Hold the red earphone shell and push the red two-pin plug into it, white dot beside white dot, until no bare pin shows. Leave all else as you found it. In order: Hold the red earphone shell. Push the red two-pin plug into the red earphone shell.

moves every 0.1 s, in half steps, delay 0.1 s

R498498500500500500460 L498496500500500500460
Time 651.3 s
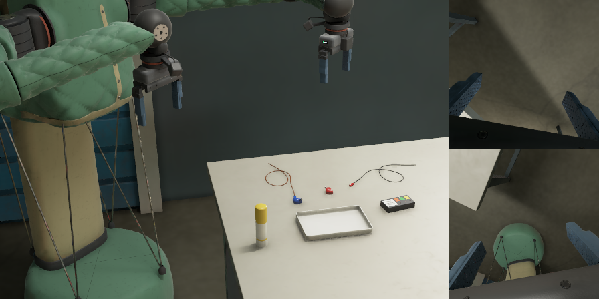C527 R456671648500600500436500423110e346634590 L574684739500600500564500577110e551646862

R507500497500514500460 L498496491500496500460
R521502496500538500460 L499496475502490502460
R540506492500564500500 L498498457504482503460
R555510489500582500500e553498502 L499498443503476505460
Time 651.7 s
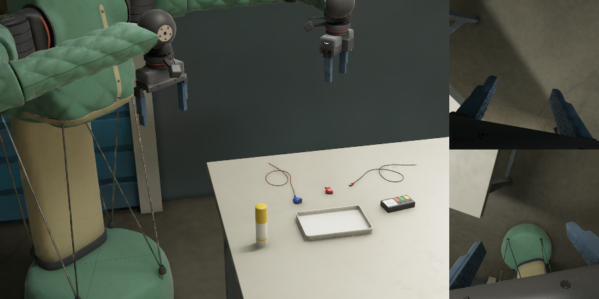C527 R461671647499600500419500441110e350634590 L574684734498600501558500581053e552647857

R562510488500592498500e558494506 L500498437503472505477
R564508488498598498500 L499496434503472505500
R562508488498598498472 L498496436503472505500
R560510487498598498500 L498496436501472504500
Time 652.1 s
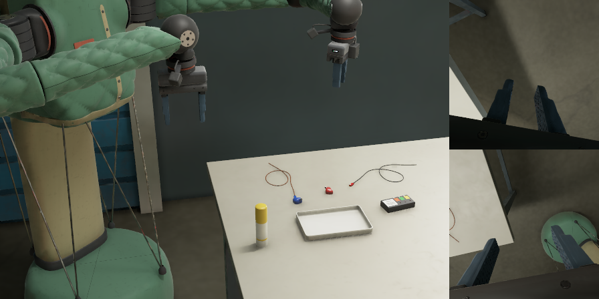C527 R474674644500600500400500505065e361633591 L574685721494600503541500591030e556647843

R561510490500598498500e561500510 L499496434501472504500
R561510490500596500500e559498510 L499498434501472506500
R564508488500598500500e561496512 L499498434500472508500
R564510488498598498500 L499500434500472508500
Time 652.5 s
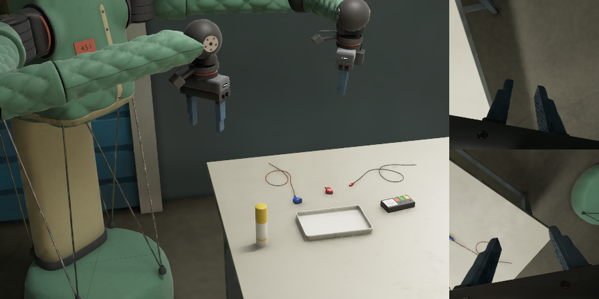C527 R488677641499600501427499568065e371631593 L574685707489599502522500598030e557647830

R564510486498598498500 L499504434502472509500
R564508486498598498500 L499502434502472511500e502508419
R562510488500598500500 L499506434499472514500e501508425
R561508490500598500500e562506518 L501506435499470514500
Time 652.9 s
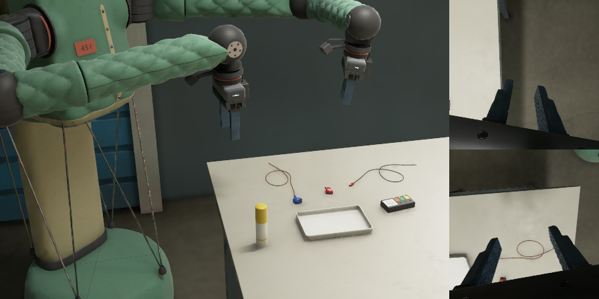C527 R501679638500600500487500599065e382631595 L575686694480598501502500600030e558648816

R563512490498598500500e563506521 L501510435499470516500
R564504488498598498500e565496523 L499506434496472518500
R562514488498600498500 L498516436496472520500
R564512486498598498500 L501512435494472519500
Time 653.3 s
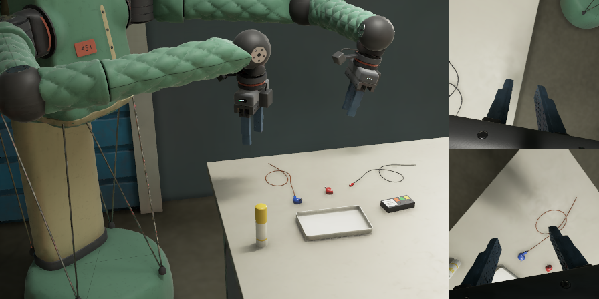C527 R514682635500600500554500584065e393630599 L575689680468595495481499598030e557651805

R566512489500598500500 L499514433494470521500
R564514488500598500500 L499518434491470523500
R561516490498596500500 L498518436489472522500
R561516490498598498500 L498520436487472524500
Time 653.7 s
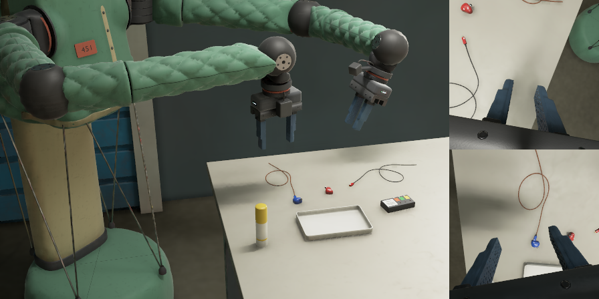C527 R528686632499600500596501529065e405631604 L575693666456588482461499592030e555658795

R561518490498598498500 L500520437487472524500
R562522488500598500500e566516538 L499522434485472524500
R564528488500598500500e573514543 L499520434483472523500
R564530486498600500500e571524545 L499522434481470523500
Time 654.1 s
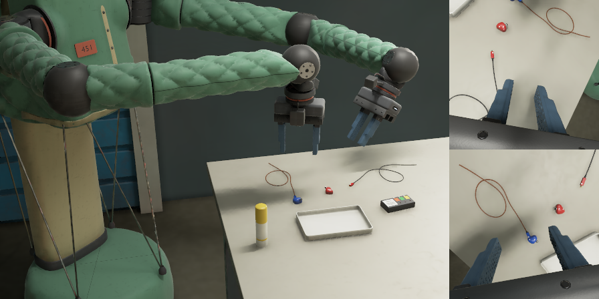C527 R542691630499600501592501461065e416632610 L576698653446576464444499583030e553666789

R562536488498598498500e573534545 L501522435481470523500
R564544488498598498500e575534552 L499520434479470522500
R553542488500586498500 L497518442482474519500
R540532492500566500500 L498514457485480513500
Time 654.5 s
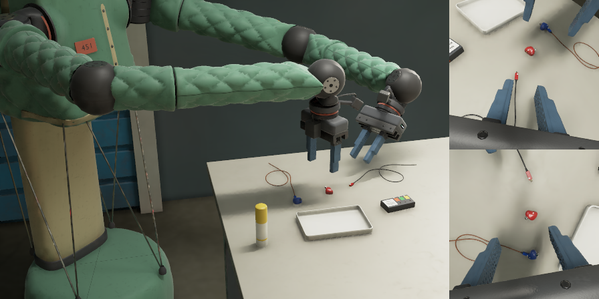C527 R555700627499600501547501412065e427637618 L576703640444562444429499570030e550676785

R522514494498540498500 L497502473489488506500
R506504499498518498500 L494500489
R498498500
L498494500500500500500
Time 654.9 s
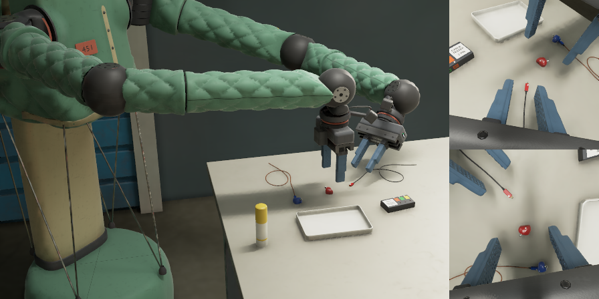C527 R558702626500600500530500405065e430638620 L576704637446557439425500566030e549679784

hold
hold
hold
R496494499
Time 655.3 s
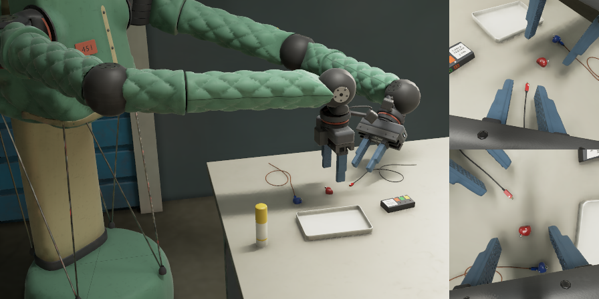C527 R558702626500600500530500405065e430638620 L576704637446557439425500566030e549679784

R492492498 L492492500
hold
hold
R498496502 L498496500
